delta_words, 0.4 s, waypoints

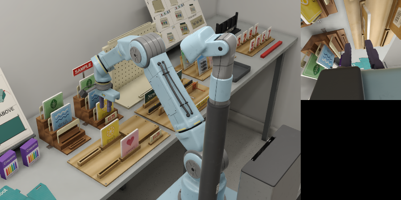R -191 993 1455, -5 100 -6, 78 0 -63, 30. Base. Camera 2017, 0 55 83, 100 -1 0

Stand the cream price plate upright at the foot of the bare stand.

R right 140 down 45 near 3 tipnear 2 tipleft 2 B500500500
